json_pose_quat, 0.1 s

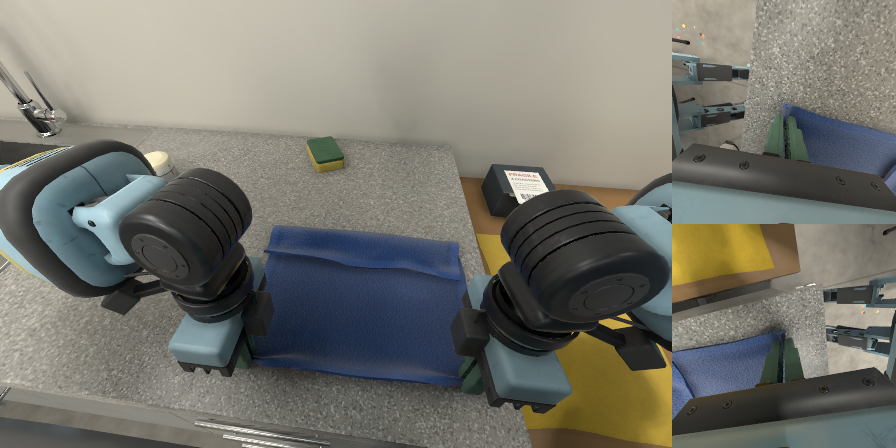R 310 -136 464, -13 1 -99, -99 0 13, 5. L 305 138 461, -13 0 -99, 99 0 -13, 5. Base. Head 7 47. Camera 195 10 832, 68 8 -73, 12 -99 0
{"right": {"position": [0.310, -0.136, 0.464], "rotation": [0.040, 0.706, -0.705, -0.049], "gripper": 0.005}, "left": {"position": [0.305, 0.138, 0.461], "rotation": [0.045, -0.704, -0.707, 0.046], "gripper": 0.005}, "base": [0.000, 0.000, 0.000], "head": [0.121, 0.821]}

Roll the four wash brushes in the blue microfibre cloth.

{"right": {"position": [0.302, -0.137, 0.466], "rotation": [0.047, 0.706, -0.704, -0.061], "gripper": 0.007}, "left": {"position": [0.297, 0.138, 0.464], "rotation": [0.052, -0.704, -0.706, 0.054], "gripper": 0.006}, "head": [0.121, 0.824]}
